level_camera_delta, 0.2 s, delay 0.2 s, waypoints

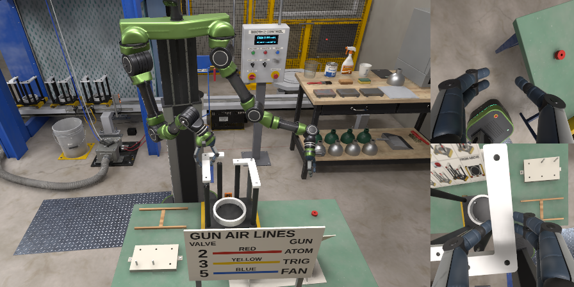R -56 857 1094, 1 94 -34, -100 0 -4, 30, tips 0 -23 144, 12 24 146, -12 24 146. L 545 1116 1329, 16 94 -29, -42 -20 -89, 43, tips 0 31 145, 12 -30 146, -12 -30 146. Base. Camera 1221, -1 56 83, 100 2 0

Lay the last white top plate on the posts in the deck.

R501522500500501503486t500526489i500476491m500476491 L500500500500500500501t500500500i500500500m500499500 B500500500
